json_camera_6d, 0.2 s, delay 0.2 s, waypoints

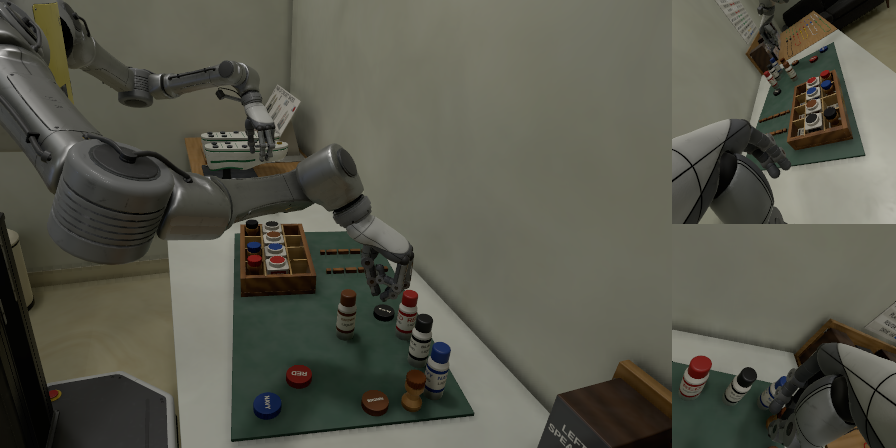R 83 116 806, -7 90 43, 96 18 -21, 2, tips 17 39 134, 26 60 135, 7 55 136, -11 44 71. L -240 -219 1411, -8 90 43, -63 -38 68, 60, tips 12 -13 134, 26 -89 136, 7 -89 135, -11 -44 71. Base. Camera 636, 7 -90 -43
{"right": {"position": [0.083, 0.116, 0.806], "rotation": [0.266, -0.395, 0.879, 0.961, 0.177, -0.211], "gripper": 0.002, "thumb": [0.017, 0.039, 0.134], "index": [0.026, 0.060, 0.135], "middle": [0.007, 0.055, 0.136], "ring": [-0.011, 0.044, 0.071]}, "left": {"position": [-0.240, -0.219, 1.411], "rotation": [-0.769, 0.220, -0.600, -0.635, -0.376, 0.675], "gripper": 0.060, "thumb": [0.012, -0.013, 0.134], "index": [0.026, -0.089, 0.136], "middle": [0.007, -0.089, 0.135], "ring": [-0.011, -0.044, 0.071]}, "base": [0.000, 0.000, 0.000]}

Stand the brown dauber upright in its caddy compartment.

{"right": {"position": [0.087, 0.125, 0.799], "rotation": [0.266, -0.397, 0.879, 0.961, 0.180, -0.210], "gripper": 0.012, "thumb": [0.016, 0.035, 0.134], "index": [0.026, 0.066, 0.136], "middle": [0.007, 0.066, 0.135], "ring": [-0.011, 0.044, 0.071]}, "left": {"position": [-0.241, -0.219, 1.412], "rotation": [-0.762, 0.223, -0.608, -0.643, -0.375, 0.668], "gripper": 0.060, "thumb": [0.013, -0.013, 0.134], "index": [0.026, -0.089, 0.135], "middle": [0.006, -0.089, 0.135], "ring": [-0.011, -0.044, 0.072]}, "base": [0.000, 0.001, 0.001]}
